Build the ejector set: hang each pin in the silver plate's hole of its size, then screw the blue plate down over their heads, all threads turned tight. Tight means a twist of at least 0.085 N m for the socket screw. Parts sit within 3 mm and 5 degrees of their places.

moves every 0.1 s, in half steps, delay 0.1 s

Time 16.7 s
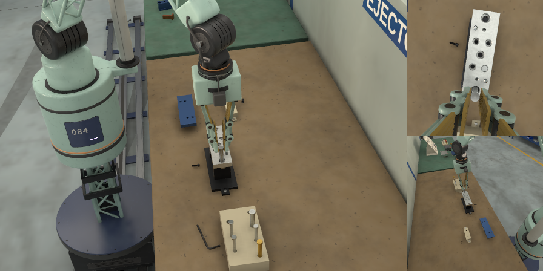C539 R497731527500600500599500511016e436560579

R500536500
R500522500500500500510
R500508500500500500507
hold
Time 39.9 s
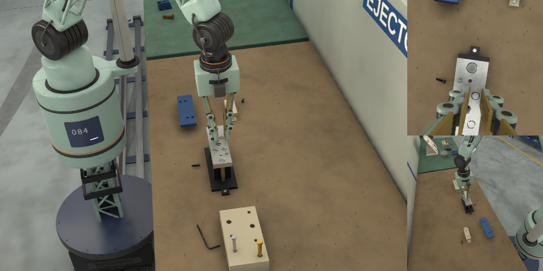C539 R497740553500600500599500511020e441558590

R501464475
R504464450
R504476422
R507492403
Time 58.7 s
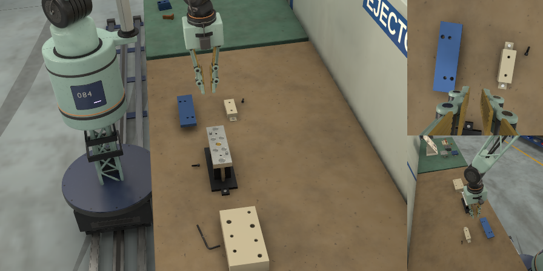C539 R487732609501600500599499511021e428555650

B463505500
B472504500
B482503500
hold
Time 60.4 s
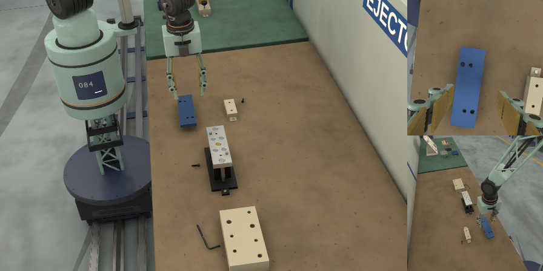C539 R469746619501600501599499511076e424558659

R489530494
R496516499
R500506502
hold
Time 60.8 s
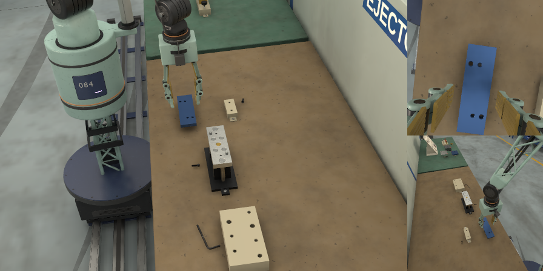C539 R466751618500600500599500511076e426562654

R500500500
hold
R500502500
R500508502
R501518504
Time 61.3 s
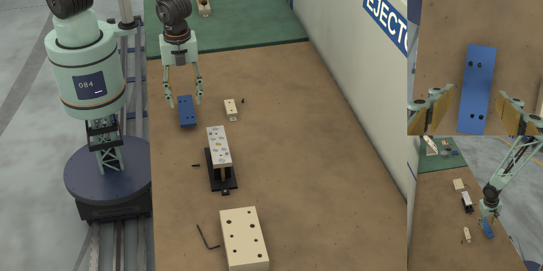C539 R466752618500600500599500512076e427562654

R501528504
R500534502
R500530502
R500518502
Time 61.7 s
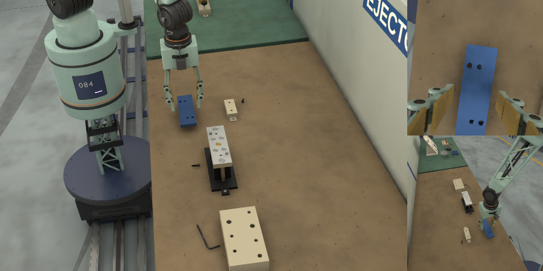C539 R466757618500600500599500511076e430565652

R500506500
hold
hold
R500500500500500500468
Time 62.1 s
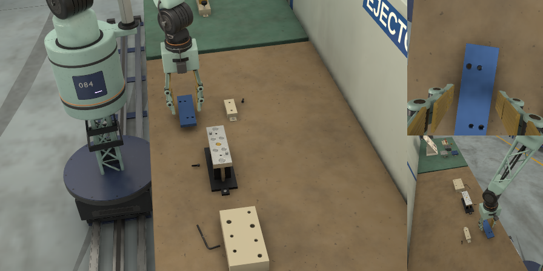C539 R466759618500600500599500511076e431567650

hold
hold
hold
hold
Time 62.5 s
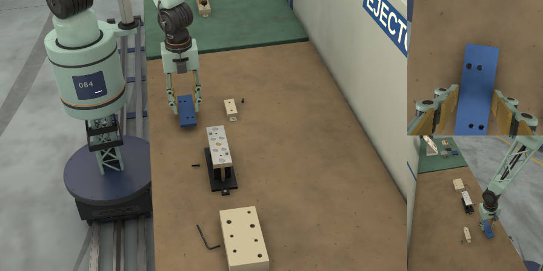C539 R466759618500600500599500511056e431567650

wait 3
R500490500
R500474500
R502444498
R504420491
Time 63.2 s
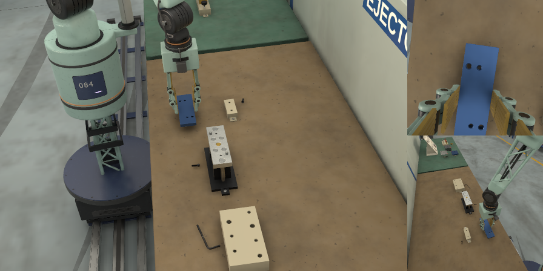C539 R466758618500600500599500511055e430566651

R510402478
R518402458
R526420436
R532446418
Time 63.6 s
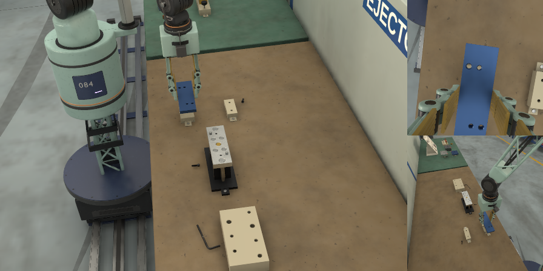C539 R468740614499600500599500512055e421557658

R536470407
R537484403
R539494400
R539496402
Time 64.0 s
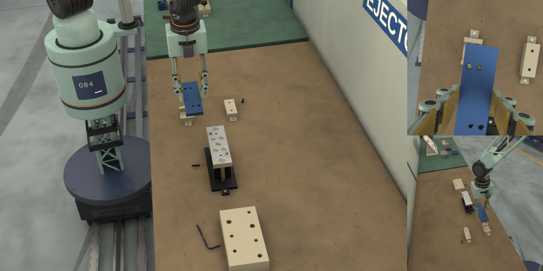C539 R475732595499600502599501512055e421561651

R539496402
R539496402
R537496401
R539496402
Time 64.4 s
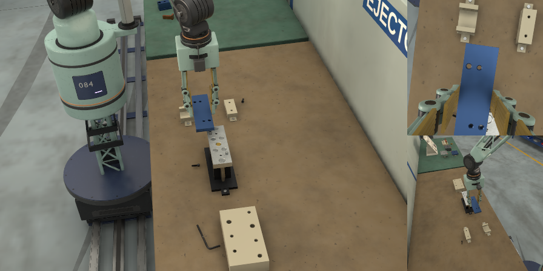C539 R484732574499600502599501511055e426570639

R539496402
R536498407
R529504423
R523508444
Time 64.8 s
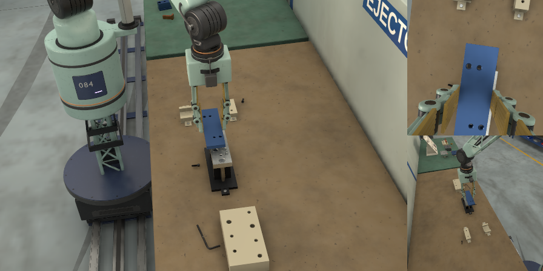C539 R491733554499600502599501511055e431582628

R512508471
R504506491
hold
hold
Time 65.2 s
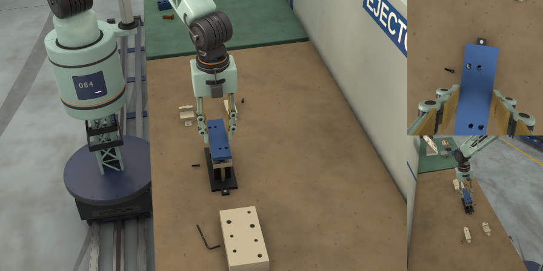C539 R495736546500600500599500511055e433587623

hold
hold
R500500500
R500504500
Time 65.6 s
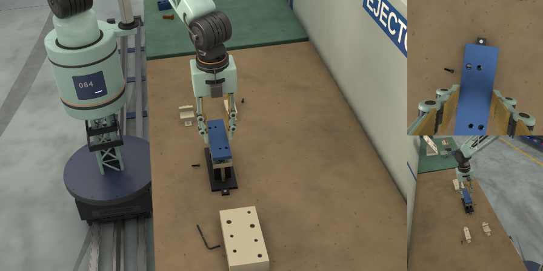C539 R495736546500600500599500511055e433587623

R500506500
R500506502
R500506500
R500506500
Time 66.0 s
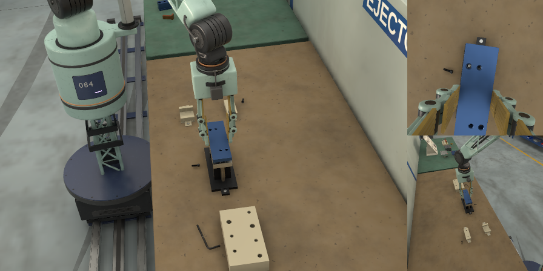C539 R495738546500600500599500511055e433588623

R498500500
hold
hold
R500502500500500500511
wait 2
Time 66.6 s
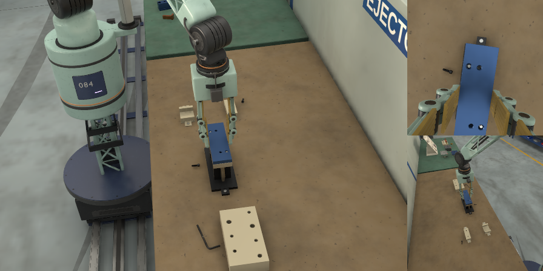C539 R495739546500600500599500511055e434588622

hold
hold
hold
hold
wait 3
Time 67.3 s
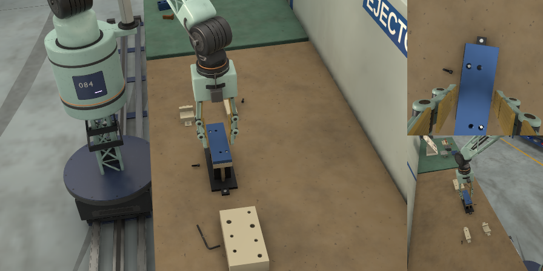C539 R495739546500600500599500511067e434588622

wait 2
R500486500
R500474500500502500500
R498464500500506500500
R496464501500512500460
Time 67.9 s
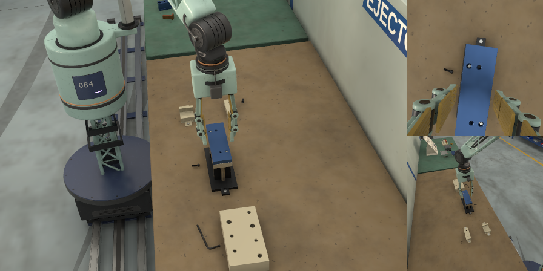C539 R494736546500600500599500510067e433587623

R484462503500522500460
R469462506500530500460
R453476510502534500462
R445490511502532500500
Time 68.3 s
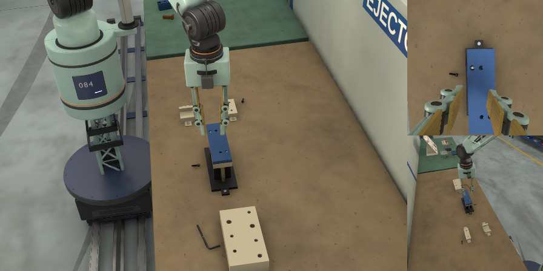C539 R490728547500600499600499493037e429582626

R443506512502532502500
R449516510500532502500
R465524507500528502500
R482528504502528502500
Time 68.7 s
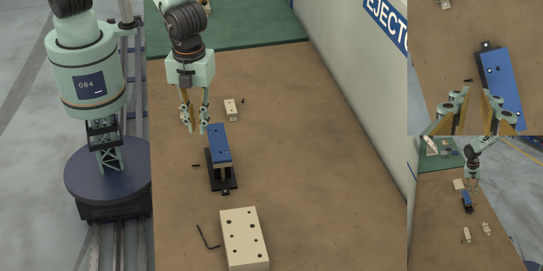C539 R479730549501600499595499469020e422577628

R496520501502548502500
R500512500500570502500
R500504500500582502500
R502504500500584500500
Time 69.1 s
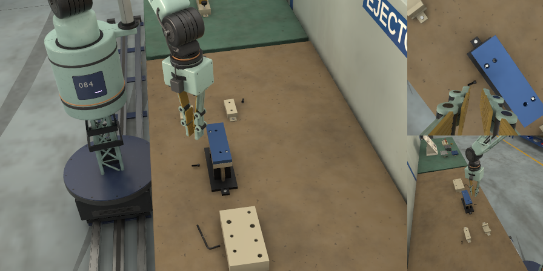C539 R477733550500600500575500434020e422578626

R500504500500584500500
R500502500500584500500
R500504500500584500500
R500508500500578500500
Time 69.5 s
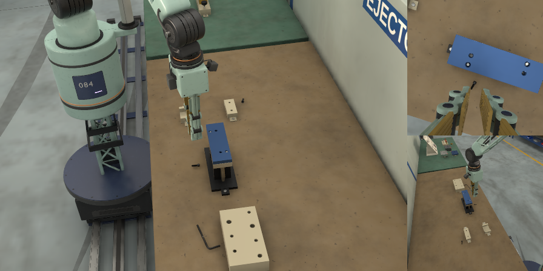C539 R477734549500600500522500402020e423578626

R500526500500550500500
R500550500
R500578500
R500590500
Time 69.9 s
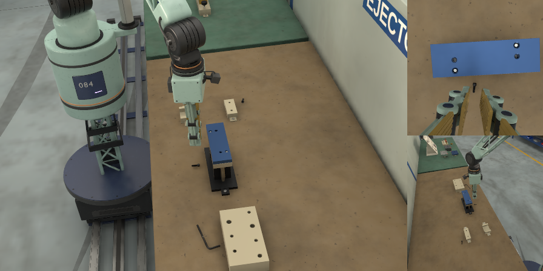C539 R477742549500600500492500400020e424581624

R500580500
R500556500
R500530500
R500518500
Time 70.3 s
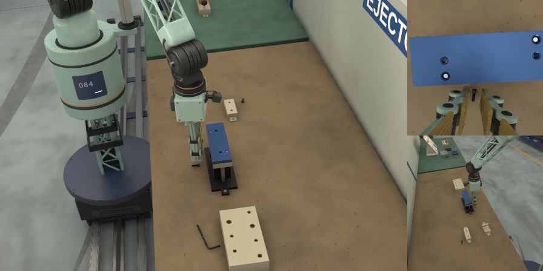C539 R477757549500600501492501400020e429589618

R500508500
hold
hold
hold
R500508502500500500496
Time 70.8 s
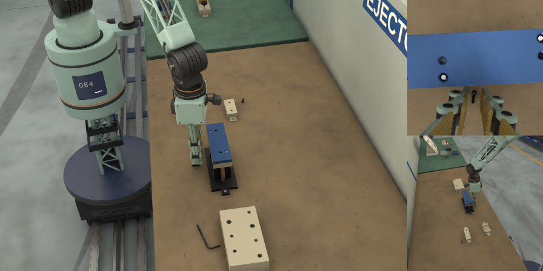C539 R477759549500600500492500400020e429590617

R501518504500498500500
R501526504
R500526502
R500522500
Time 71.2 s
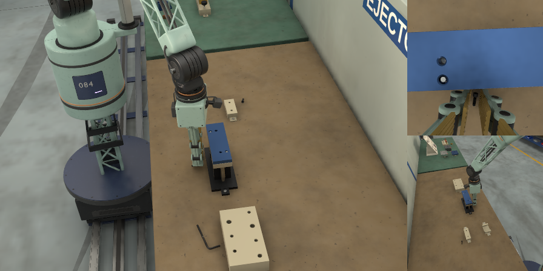C539 R478762550500600500493500400016e430592616

R500516500
hold
hold
R500498500500500500484
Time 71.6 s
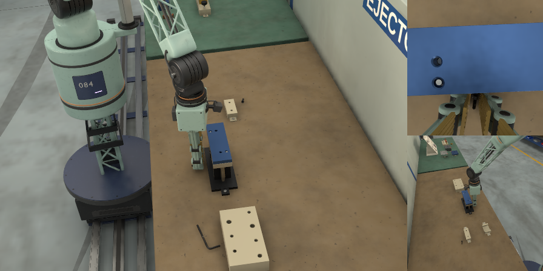C539 R478765550500600500493500400016e431594615

hold
hold
hold
hold
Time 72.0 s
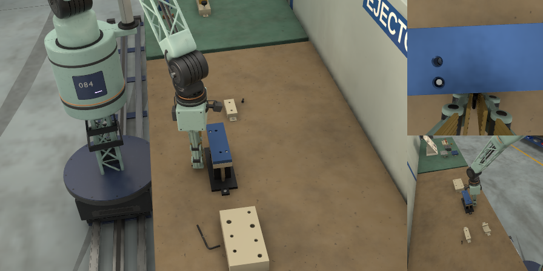C539 R478765550500600500493500400009e431594615

hold
R496496499
R491494496
R485496495
R480500494
R485504495
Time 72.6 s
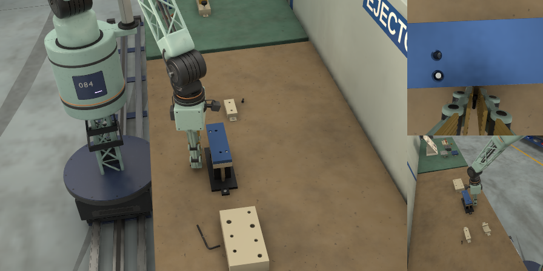C539 R476764549500600500493500400009e430593615

R491506498500500500511
hold
hold
hold
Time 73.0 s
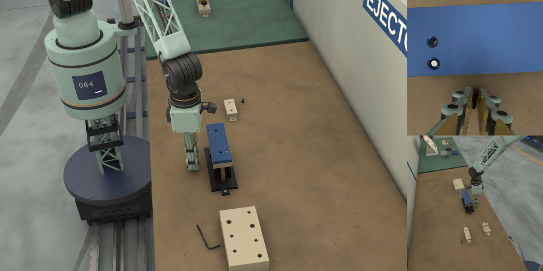C539 R474765549500600500493500400015e429593614

hold
hold
R506500499
R512500500500498500500
R515500501500496500500
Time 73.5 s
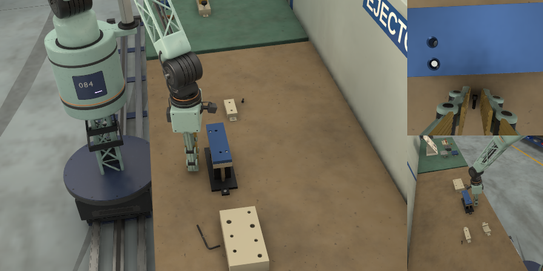C539 R474765549500600500493500400020e429593614

R512500500
hold
R502500502
hold
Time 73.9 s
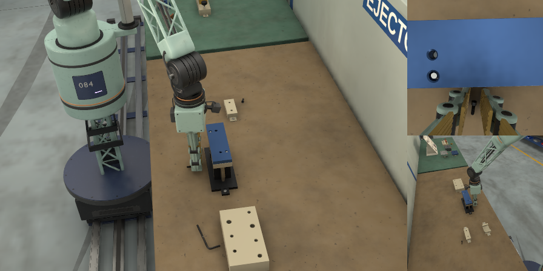C539 R476765549500600500495500400020e430594614

R500500500498500500480
hold
hold
hold
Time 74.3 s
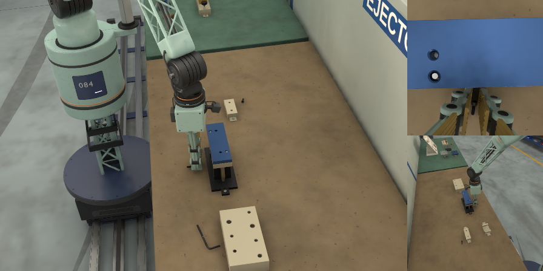C539 R476765549500600500495500400009e430594614

hold
hold
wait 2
R500486500
R500470500
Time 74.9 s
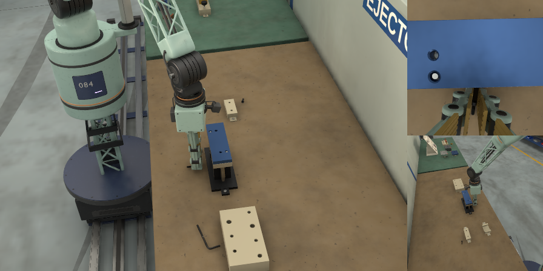C539 R476765549500600500495500400009e430594614

R500446502
R500434502502498500500
R500438500504498499500
R500454500505498495500
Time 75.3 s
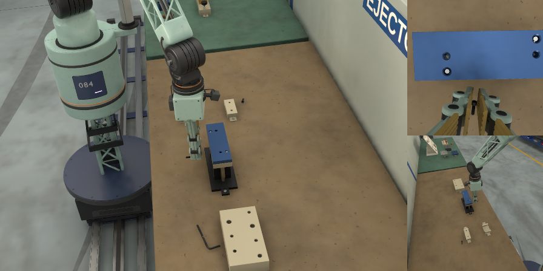C539 R477753549501600499496499400009e428588618

R500468500510494488500
R500466500512490479500
R500464498517488472500
R500460500518486468500
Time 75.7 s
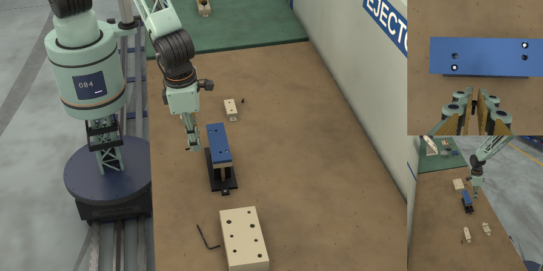C539 R477745549510599506501506400009e422583619

R504458497519486463500
R505458495517486464500
R506464491517486464500
R508468490517488462500
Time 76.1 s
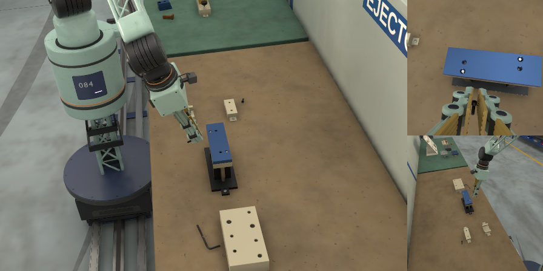C539 R478736549531593519514515402009e411582614

R511472485515488462500
R513474483514488460500
R515480483514488460500
R516484478512490461500
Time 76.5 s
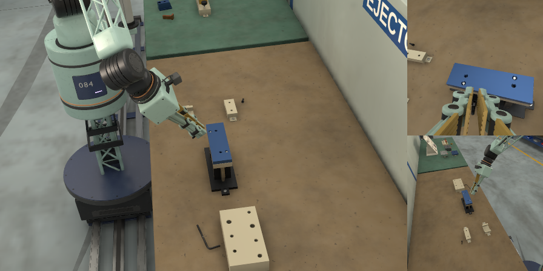C539 R480730546551580531528519406009e403587606

R518488476512490461500
R520492476510490459500
R519496474510492461500
R519498474509494465500
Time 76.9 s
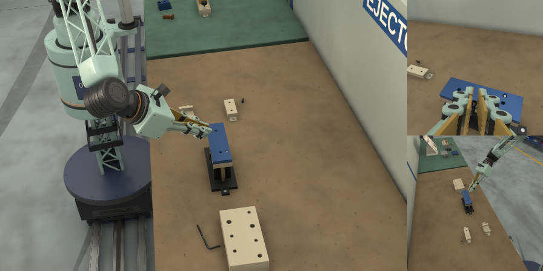C539 R484728541566562541540517410009e399598595

R525504470509496465500
R528506468509496463500
R526510468508496462500
R521512473508498460500
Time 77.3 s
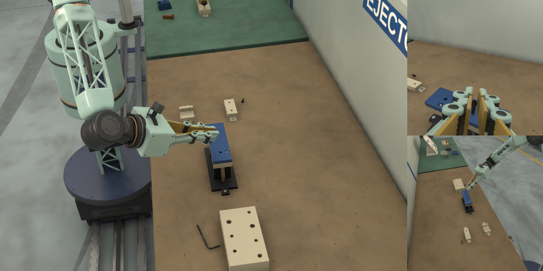C539 R489727535576544548548512413009e398614584

R516516480508500458500
R509520486508500460500
R504518491508500468500
R501516496506500478500
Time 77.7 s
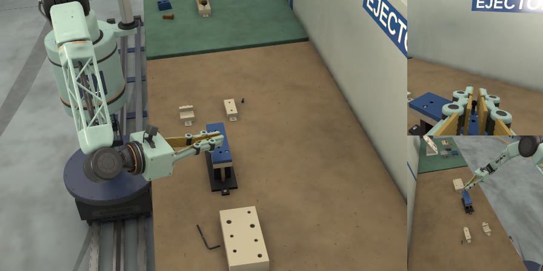C539 R492730531583520551552502415009e397633574

R500514500504500489500
R500512500
R500508502
hold
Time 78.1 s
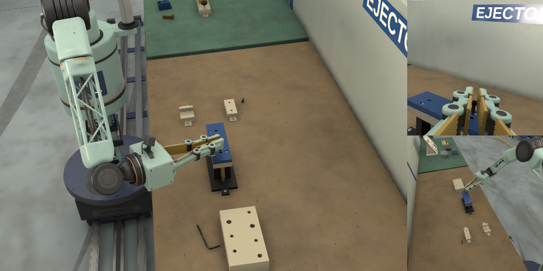C539 R492733531585512552552501415009e397642571

hold
hold
R500506500
R500514500
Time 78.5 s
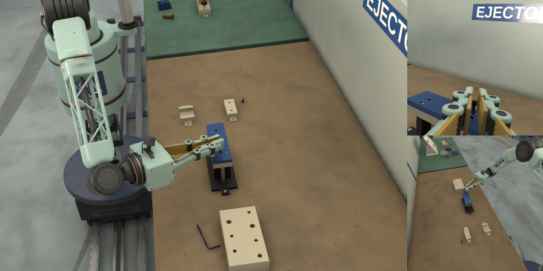C539 R492733531585513552552501415009e397642571

R500518498
R500518500
R500516500
R500514500
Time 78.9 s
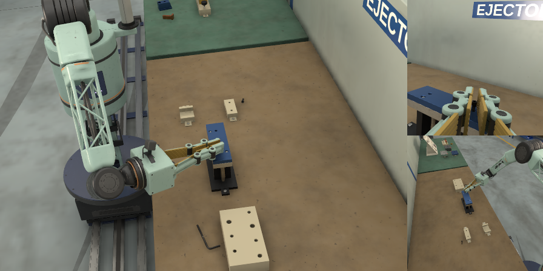C539 R492737531585513552552501415009e398645570

hold
R500504500
R500500500
hold
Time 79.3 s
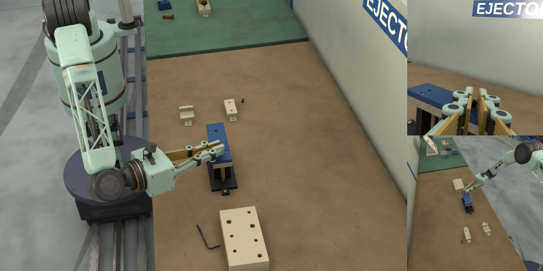C539 R492738531585513552552501415009e398646569

R500500500500500500510
R500500500500500500509
hold
hold
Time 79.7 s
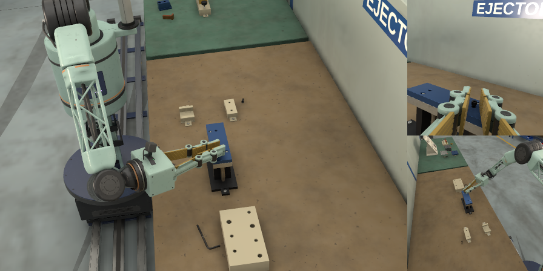C539 R492738531585513552552501415018e398646569

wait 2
R500490500496500503500
R501478504491500504503
R503464516481498508500
R508462531473496510500
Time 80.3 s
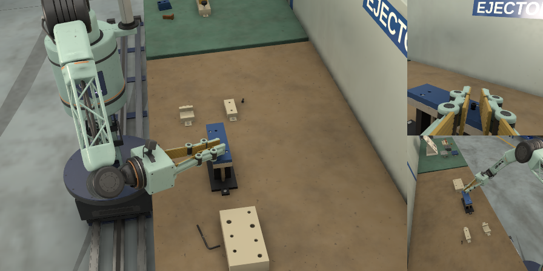C539 R492736531585515551552499415018e398643571

R516470556468494513500
R520488576466492515500
R522496589464490515500
R521500594463488518500
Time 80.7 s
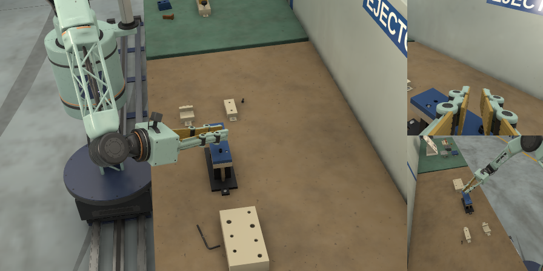C539 R495730542582531548555484418021e400621581

R522500596463486520500
R524498595465484519500
R523500593467484519500
R523500593467482519500
